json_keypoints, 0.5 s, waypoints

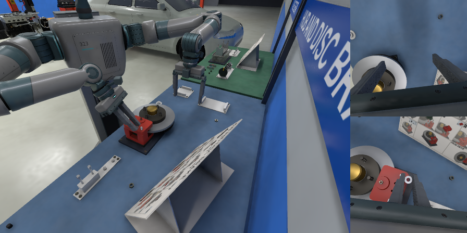R 504 -29 148, 37 37 -85, 59 -80 -9, 19. L 500 271 180, 0 0 -100, 92 39 0, 126. Base. Camera 1006 -225 607, -60 50 -62, 62 78 2
{"right": {"points": [459.4, -73.5, 250.3, 492.6, -13.0, 150.2, 515.7, -44.7, 146.5]}, "left": {"points": [500.1, 270.9, 299.8, 567.1, 299.2, 179.8, 432.8, 242.7, 179.8]}, "base": [0.0, 0.0, 0.000]}

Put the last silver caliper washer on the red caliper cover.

{"right": {"points": [452.9, -51.3, 241.7, 493.1, 4.8, 143.0, 507.4, -9.3, 142.9]}, "left": {"points": [500.0, 271.0, 299.7, 567.1, 299.5, 179.7, 432.8, 242.9, 179.7]}, "base": [-0.1, 0.1, 0.000]}
